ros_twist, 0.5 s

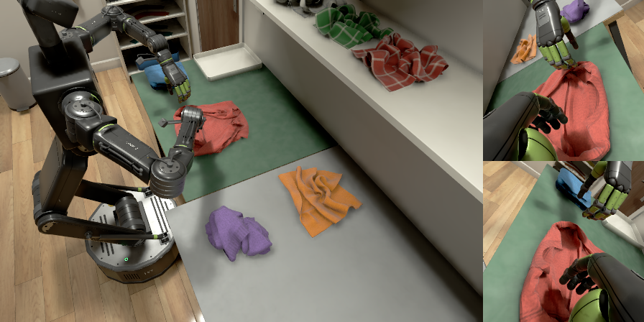R 364 -139 887, -1 0 -100, 26 97 -1, 56, tips 15 11 125, 21 82 125, 4 82 126, -12 82 122, -28 84 109. L 381 90 927, -1 0 -100, -31 95 1, 55, tips 15 -12 124, 21 -82 125, 4 -82 126, -13 -82 122, -28 -84 110. Base. Camera 151 -1047 1803, 28 59 -76, 90 -43 0

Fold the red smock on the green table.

right_twist: {linear: {x: -0.021, y: 0.043, z: -0.057}, angular: {x: 0.02, y: -0.01, z: 0.23}}
right_gripper: {position: 0.056}
right_thumb: {thumb_x: 0.000, thumb_y: 0.000, thumb_z: 0.000}
right_index: {index_x: 0.000, index_y: 0.000, index_z: 0.000}
right_middle: {middle_x: 0.000, middle_y: 0.000, middle_z: 0.000}
right_ring: {ring_x: 0.000, ring_y: 0.000, ring_z: 0.000}
right_little: {little_x: 0.000, little_y: 0.000, little_z: 0.000}
left_twist: {linear: {x: -0.026, y: -0.065, z: -0.124}, angular: {x: -0.02, y: -0.01, z: -0.34}}
left_gripper: {position: 0.055}
left_thumb: {thumb_x: 0.000, thumb_y: 0.000, thumb_z: 0.000}
left_index: {index_x: 0.000, index_y: 0.000, index_z: 0.000}
left_middle: {middle_x: 0.000, middle_y: 0.000, middle_z: 0.000}
left_ring: {ring_x: 0.000, ring_y: 0.000, ring_z: 0.000}
left_little: {little_x: 0.000, little_y: 0.000, little_z: 0.000}
cmd_vel: {linear: {x: 0.000, y: 0.000}, angular: {z: 0.000}}
